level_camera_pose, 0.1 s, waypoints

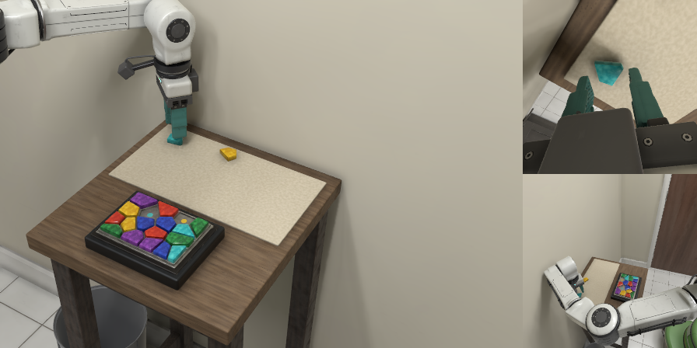R -139 789 1125, 0 100 0, 34 0 -94, 44. Base. Camera 836, 3 63 78, 100 -4 0
R465697531500600500534500406044 B500500500

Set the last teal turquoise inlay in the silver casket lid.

R465701531500600500533500406044
